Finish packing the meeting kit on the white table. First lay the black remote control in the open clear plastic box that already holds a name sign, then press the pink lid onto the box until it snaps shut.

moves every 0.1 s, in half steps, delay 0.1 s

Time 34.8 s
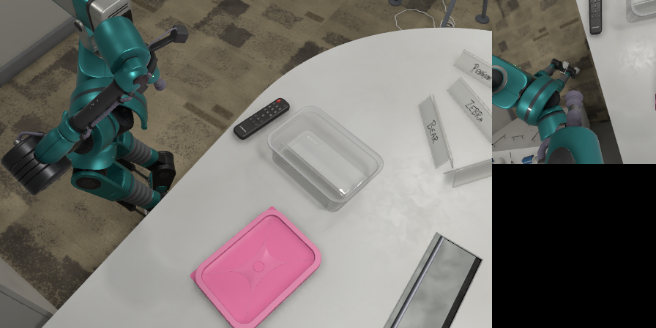C559 R451666401516593534574512433040e397669357

hold
R500502497
R503506489503504500500
R509516473506508500500
R516530457507512501500
R524544446511516503500
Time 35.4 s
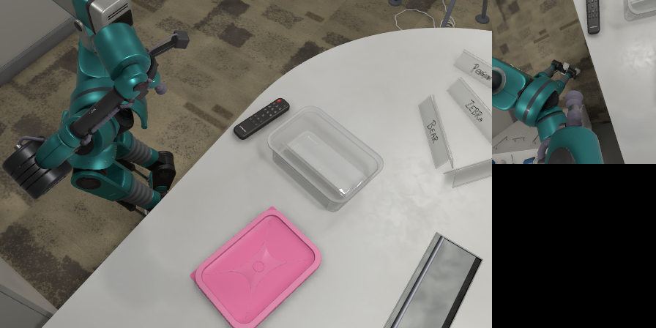C559 R452668398517592536572513431040e397672355

R532560442514518505500
R542574446514518508500
R553588456512516508500e544592462
R564598476510512510500e563596468
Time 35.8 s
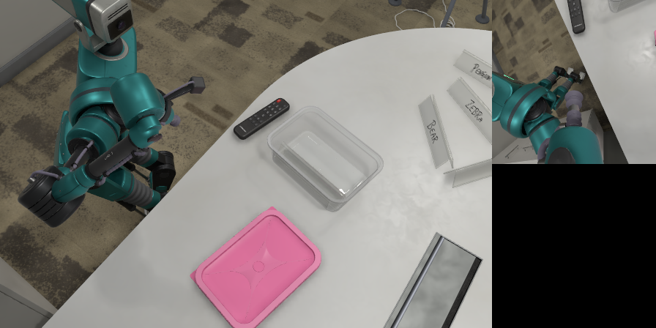C559 R460683385518588544560525424040e404693344

R574602501506508511500e580588482
R579598527497502511500e596576494
R582590553492498509500e609566510
R580580576485494505500e617552522
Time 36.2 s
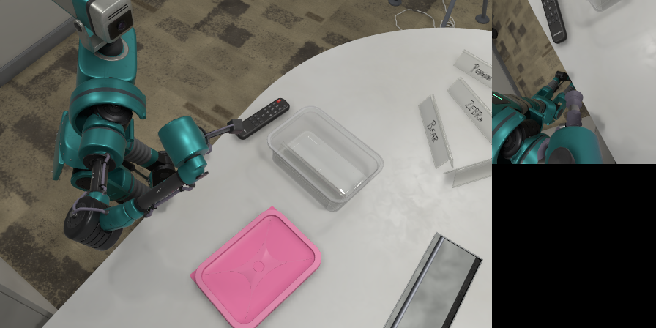C559 R474703386513588546555532423040e418707342

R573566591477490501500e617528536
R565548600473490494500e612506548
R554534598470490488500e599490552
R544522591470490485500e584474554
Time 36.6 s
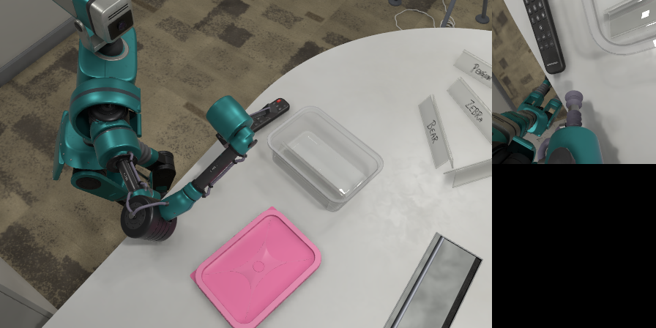C559 R491718405510594532560520422040e444714350

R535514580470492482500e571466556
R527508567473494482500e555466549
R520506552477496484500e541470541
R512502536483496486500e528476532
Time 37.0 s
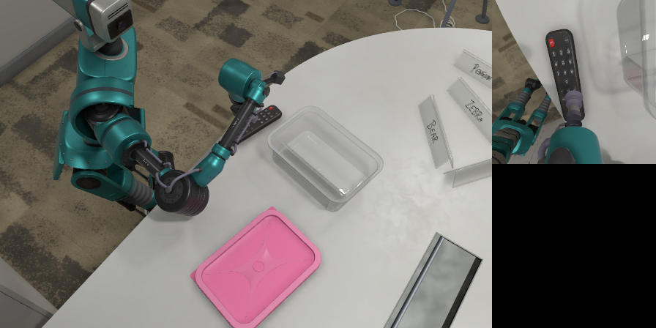C559 R499721423520597511566495425040e460708362

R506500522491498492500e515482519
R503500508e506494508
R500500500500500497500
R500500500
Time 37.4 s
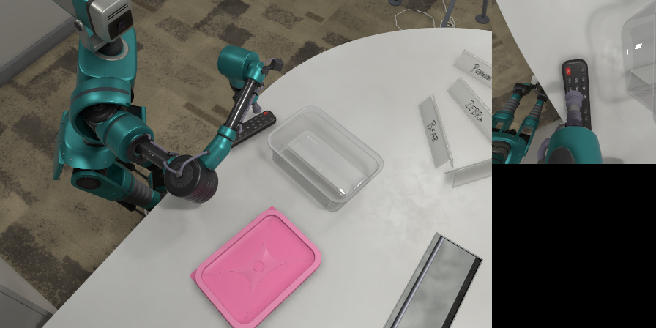C559 R501722429526596503566485426040e464704367

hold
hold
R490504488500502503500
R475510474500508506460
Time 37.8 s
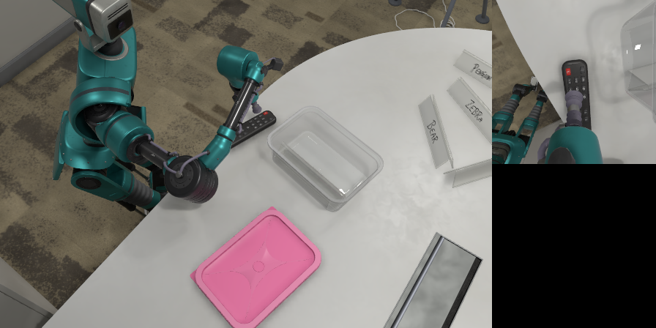C559 R501722429527596503566484426040e464704367

R469520468503510511500
R472530468505510518500
R481536476505506518500
R491532492503502514500
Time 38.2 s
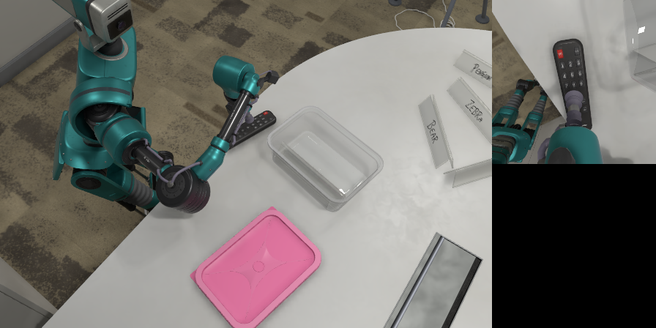C559 R495726422519598504562491422000e459707361

R497526500503500508500
R500520500
R500512500
hold
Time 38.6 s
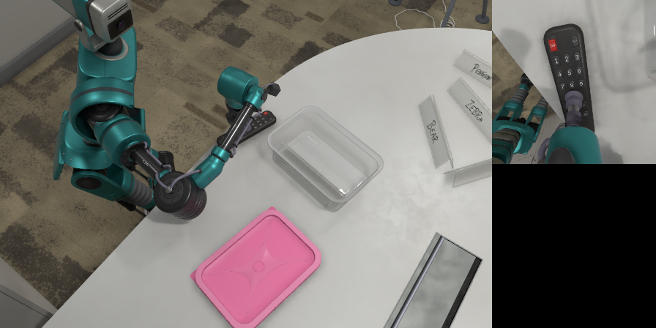C559 R494732421513599506562497421000e458710360

hold
R501496499
R501484499500502497500
R503464497498506493500
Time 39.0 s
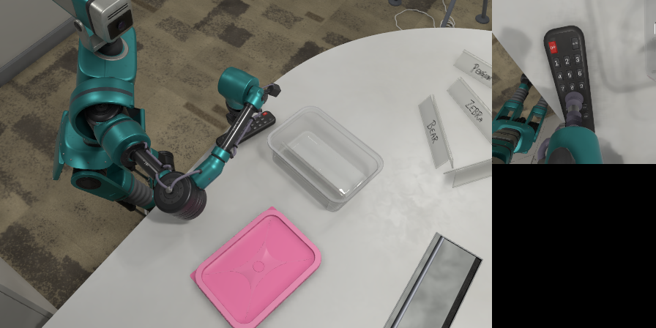C559 R494731421512599506562497421000e458710360

R504450496497508492500
R507444493497512489500
R507444490497514486500e497466503
R505458491498512487500e490468496
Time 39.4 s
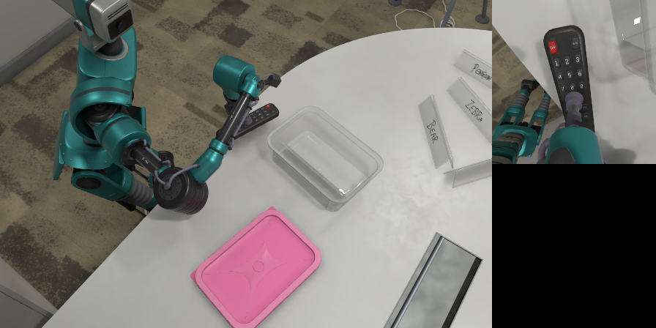C559 R495721420520598503555491417000e459706361

R503474494498508490500e493476499
R503488497
hold
R500498500
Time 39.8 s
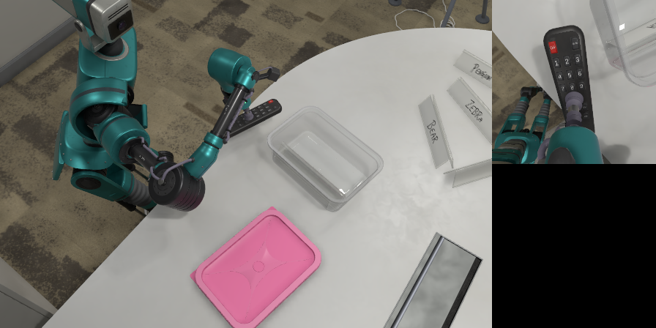C559 R496716419525597500550487415000e457701361

hold
R503496500
R506480497501504499500
R513462495503510497500
R525450488505520494500
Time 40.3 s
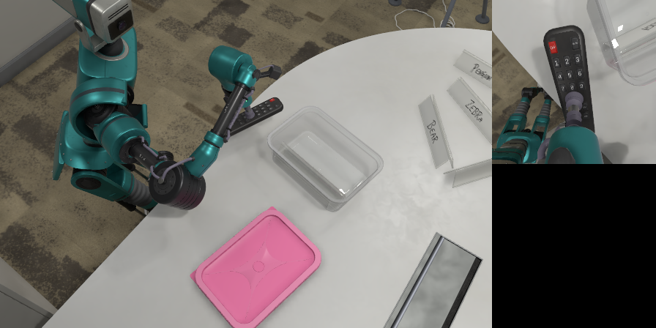C559 R497713418526597500548487413000e457700361

R539448482507528493500
R545458479508532494500
R547470479508534494500
R547480479507534496500e490462507
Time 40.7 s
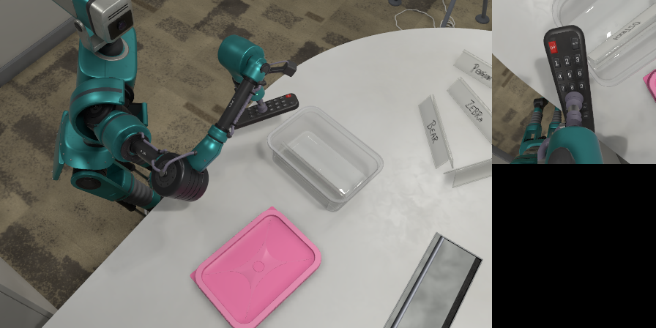C559 R507702414530595500525492404000e460696365

R547486479508536497500
R546490477510536495500
R549500477510534495500
R547496479510534495500
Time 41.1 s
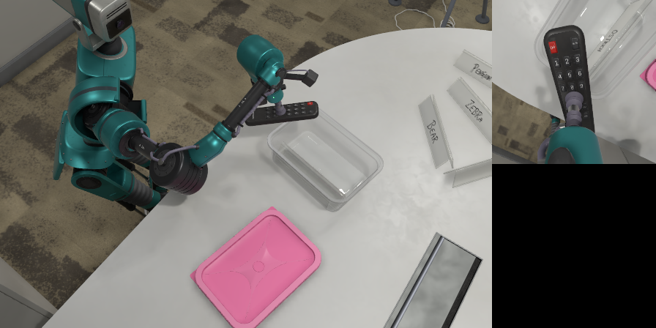C559 R516700410531595498502498400000e459691366

R546498477510534495500
R547500479510534495500
R547500479510536495500
R547498479510536495500
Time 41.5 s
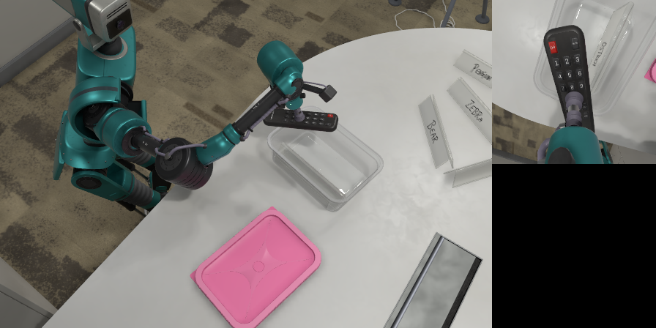C559 R527700405533594497475506403000e462691369

R546498477510534495500
R546500477510534495500
R547500479510534495500
R545500482510532495500
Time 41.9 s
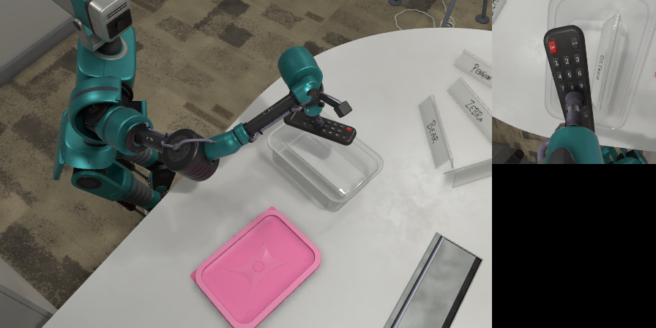C559 R537700400534594496451514414000e465690373

R538500483508528497500
R529500486507522498500
R520500491504514498500
R510498495501506499500
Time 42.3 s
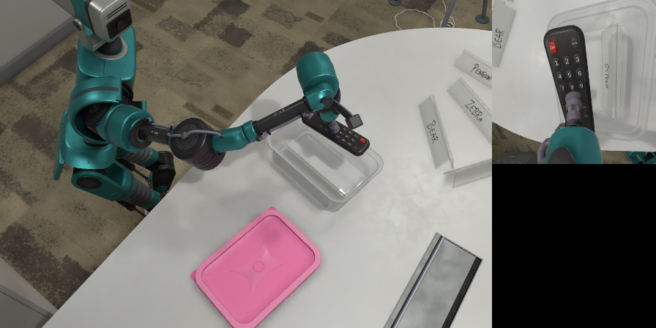C559 R545700397534594495436520426000e469689379

hold
hold
hold
R499510501500500506500
R499522501499502513500
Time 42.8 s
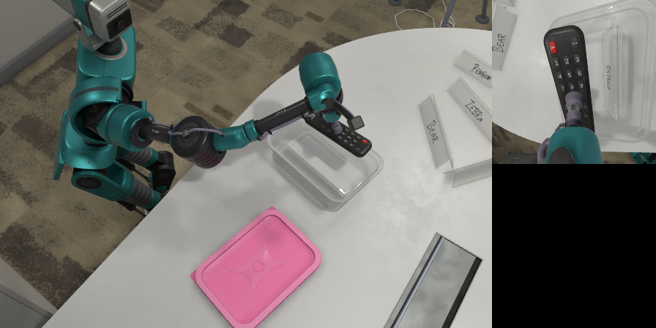C559 R545700396534594495435520427000e470689381

R501536501496502521500
R501548501495500526500
R501564501495502528500
R501576501495502526500
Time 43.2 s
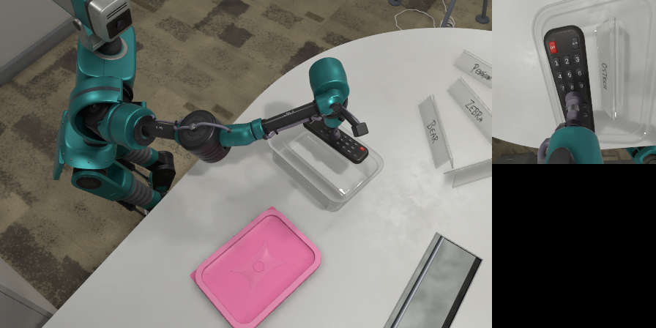C559 R545708396521598493432509427000e473690386

R501580501496500518500
R500574500499500510500
R499556499
R499538499
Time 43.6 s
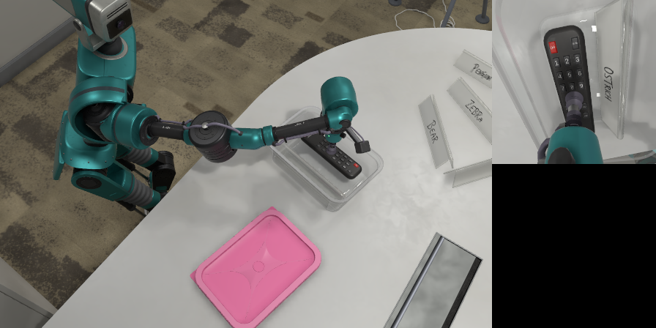C559 R546724397506599490431497428000e476697389

R500524500
R500516500500500500530
R500508500
hold
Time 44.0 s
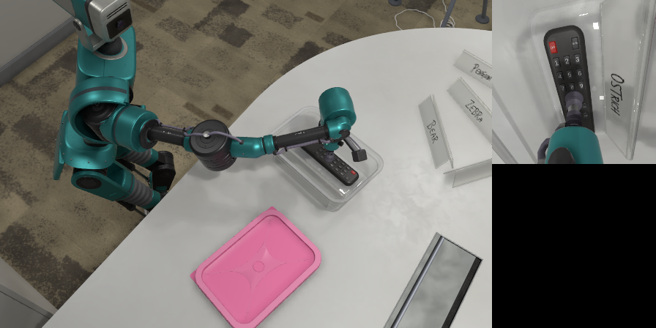C559 R546731396506599491431497428000e476700386

R500502500
hold
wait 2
R500484500500500497500
R500462500501500493500
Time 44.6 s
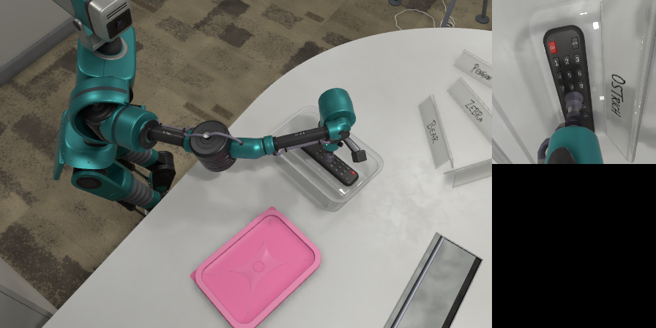C559 R546731396506599491431497428040e476700386

R500438500503500489500
R501418499502500486500
R494408492501498482500
R485412481499498480500
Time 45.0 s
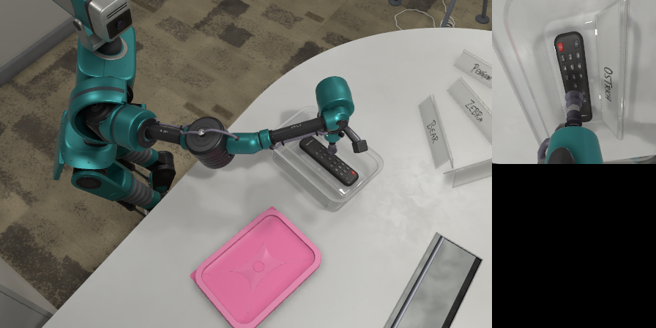C559 R546718396514599492431504428040e474695385

R469444451498500482500
R451480426495500485500
R444500414493500487500
R442510413494500492500
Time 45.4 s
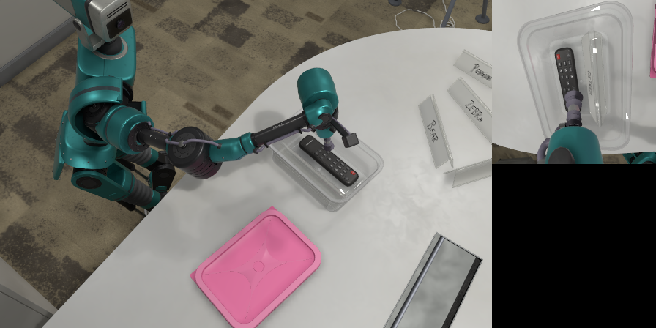C559 R539706386528596490433512427040e465692373

R444518417496500496500
R444522417494502500500
R445524415494502503500
R445526415496500504500
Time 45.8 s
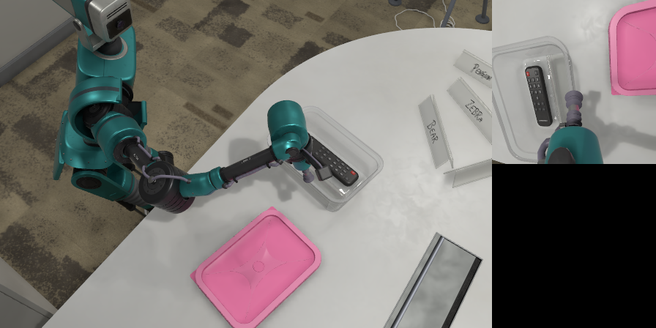C559 R527709367532594486433512427040e452698357

R444528417496500504500
R444530417495502506500
R445530418495502506500
R447530419496502507500
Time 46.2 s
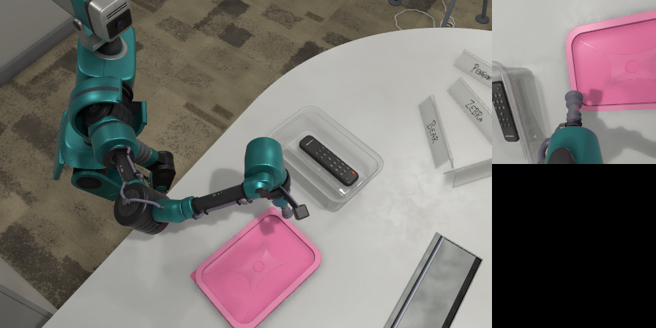C559 R514715349529594482432507427040e439704348

R448528424496502507500
R454526432496502507500
R466520449496500504500
R479514467497500503500
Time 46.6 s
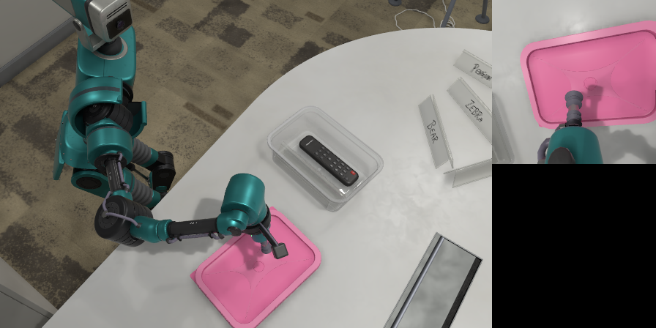C559 R503722332524595479431502428040e429708344

R488506483
hold
hold
hold
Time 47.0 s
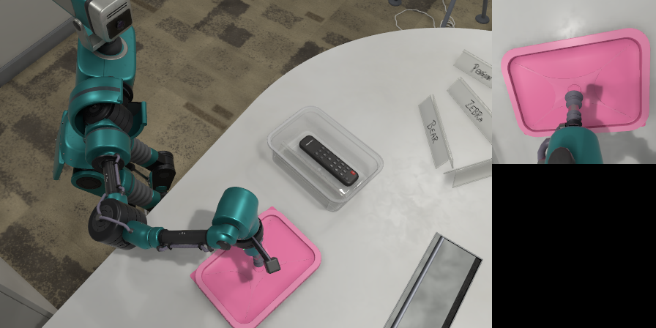C559 R500723327523595478431500428040e426709343

R501506501504500504500
R500514503507500510500
R502522504512500514500
R502526504515500517460
R502528504515500517500
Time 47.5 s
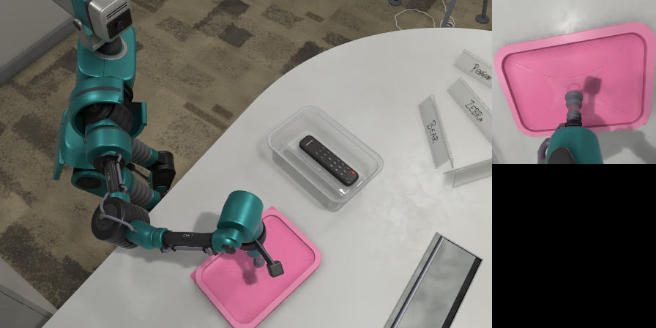C559 R500726328517597483431499428040e428709344

R500528506513500515500
R500526503509500511500
R499522501
R500518500501500501500
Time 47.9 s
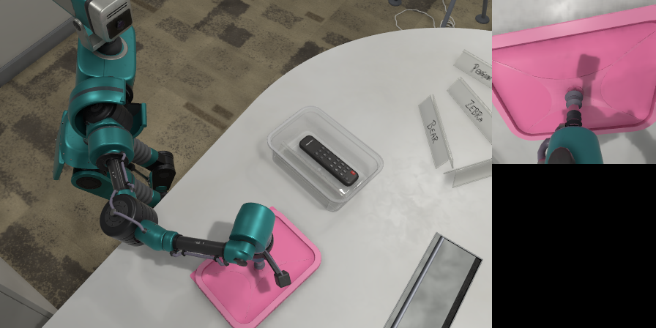C559 R500732329506600492431498428000e432709345

R500512500
R500508500
hold
hold
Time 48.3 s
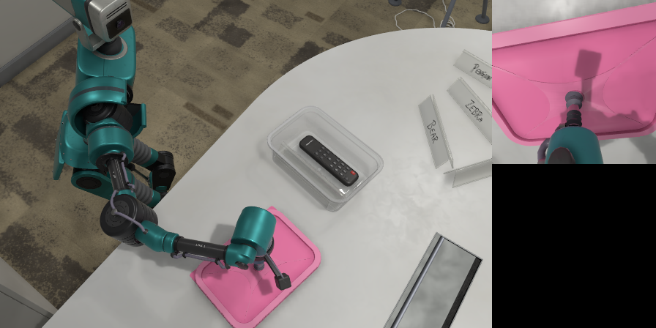C559 R500734329505600493431499428000e432709345

R500498500
R501486501
R503466506496496496500
R506452511494492495500
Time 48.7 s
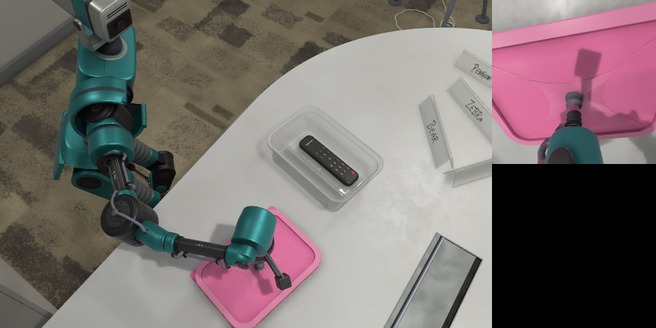C559 R501733329505600493431499428000e433709345

R509444517491488492500
R513444518491486489500
R510456515493490490500
R507472510494494495500
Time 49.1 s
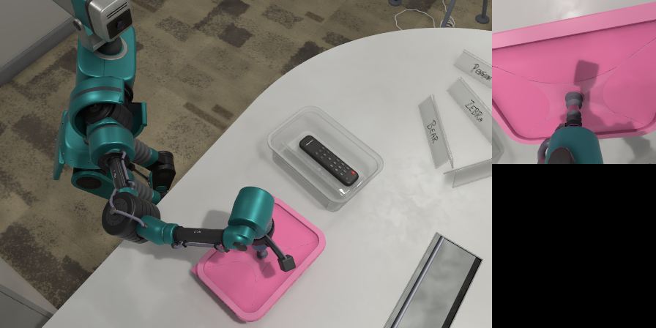C559 R502722332512599488437499422000e434707346

R503488506497496497500
hold
hold
hold
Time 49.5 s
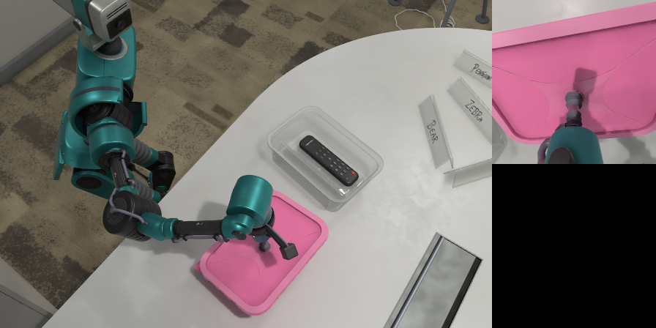C559 R503718334516598486440498420000e434706346

R506484508497492497500
R512466519494484497500
R519452535491478495500
R527446545490472493500
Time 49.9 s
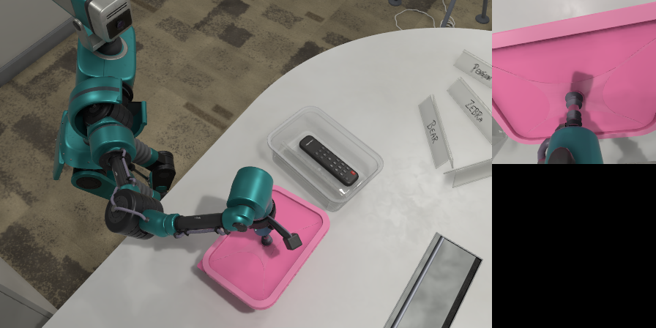C559 R505713337518597485446497416000e436705347

R530446547489466495500
R530452550489464497500
R531462551490464499500
R531470551490464499500e526476519
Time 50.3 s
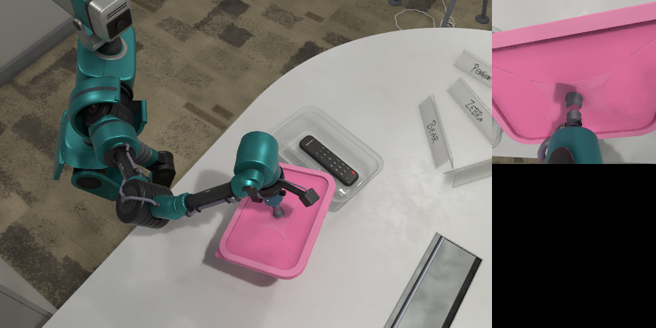C559 R511702347526595483469491405000e442700350

R531478551490464499500e522478518
R531482551492464500500
R531490554493464502500
R531496554493464502500
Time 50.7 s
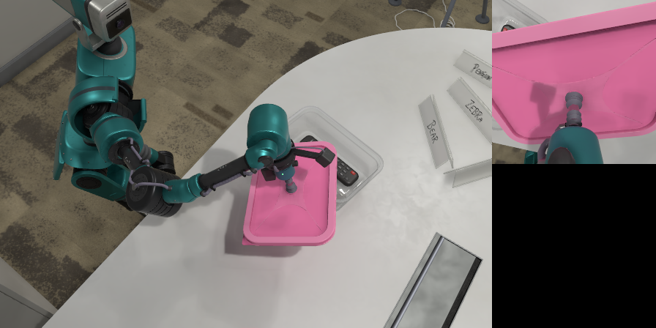C559 R518698359530594484497484401000e447695355

R531500551494464503500
R531502551495464506500
R531506551496464507500
R531508551496464507500
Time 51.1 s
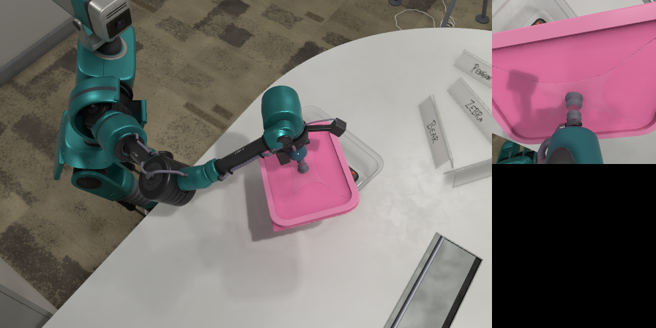C559 R525698371531594488524480405000e454693360

R530510550497464509500
R530512550500464511500
R528514549503466514500
R528516546503468514500
